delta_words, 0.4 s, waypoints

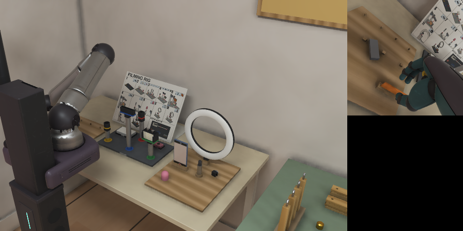R -505 945 1581, 0 100 0, 55 0 83, 27, tips 15 26 124, 24 68 125, 7 68 126, -10 41 66, -21 39 59. Base. Camera 1781, 1 47 88, 100 -2 0

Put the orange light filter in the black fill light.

R down 26 tipaway 0 open 1t500500500i500500500m500500500r500500500l500500500 B500500500
